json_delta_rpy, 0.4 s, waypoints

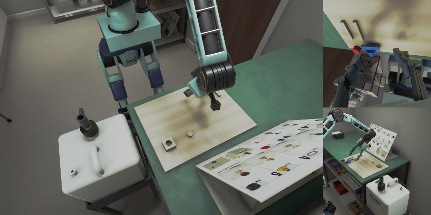R 461 160 84, -57 26 -78, 10 -92 -38, 80. Base. Camera 843 -145 597, -54 21 -81, 41 91 -3

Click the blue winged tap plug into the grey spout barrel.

{"arm": {"position": {"x": 1.6, "y": 35.0, "z": -16.8}, "rotation": {"roll": -22.0, "pitch": 5.0, "yaw": -11.3}}, "base": {"forward": 0.0, "left": -0.2, "turn_left": 0.0}}
